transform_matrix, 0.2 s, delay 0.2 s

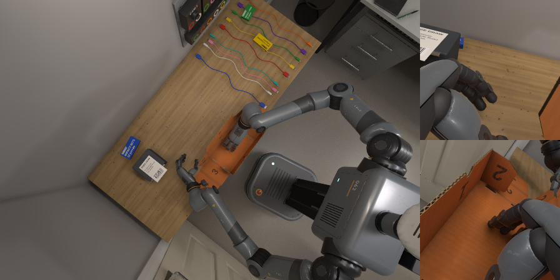R 501 -82 836, -6 4 -100, 19 98 3, 96, tips 17 -14 121, 29 105 124, 6 109 123, -18 109 120. L 669 116 869, 12 -76 -64, -99 -16 0, 46, tips 17 -16 123, 26 -78 125, 6 -78 125, -15 -78 121. Base. Camera 583 71 2068, 3 -7 -100, -89 -46 0
right matrix: -0.980 0.186 -0.064 0.501 0.183 0.982 0.043 -0.082 0.071 0.030 -0.997 0.836; gripper: 0.096; thumb: 0.017 -0.014 0.121; index: 0.029 0.105 0.124; middle: 0.006 0.109 0.123; ring: -0.018 0.109 0.120
left matrix: 0.101 -0.988 0.120 0.669 -0.629 -0.157 -0.761 0.116 0.771 0.002 -0.637 0.869; gripper: 0.046; thumb: 0.017 -0.016 0.123; index: 0.026 -0.078 0.125; middle: 0.006 -0.078 0.125; ring: -0.015 -0.078 0.121
base: 0.000 0.000 0.000

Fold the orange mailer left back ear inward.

right matrix: -0.980 0.182 -0.084 0.498 0.181 0.983 0.019 -0.083 0.086 0.004 -0.996 0.827; thumb: 0.017 -0.014 0.122; index: 0.029 0.108 0.122; middle: 0.006 0.109 0.124
left matrix: 0.036 -0.998 0.046 0.627 -0.566 -0.058 -0.823 0.104 0.824 0.004 -0.567 0.867; index: 0.026 -0.077 0.124; middle: 0.006 -0.078 0.124
